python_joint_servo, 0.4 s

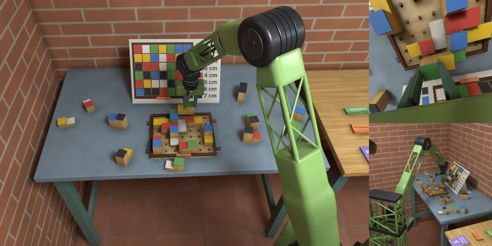R joints 19 31 106 -1 42 -150, 762 -240 95, 1 -1 -100, 74 67 0, 34. Torso joints 541. Base. Camera 173 525 1074, 42 -52 -75, -77 -63 1
arm.servo_j([0.326, 0.535, 1.856, -0.014, 0.741, -2.620])
arm.gripper.move(0.034)
torso.move(0.541)
base.move(0.000, 0.000, 0.000)

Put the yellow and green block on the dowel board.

arm.servo_j([0.326, 0.544, 1.866, -0.014, 0.722, -2.619])
arm.gripper.move(0.000)
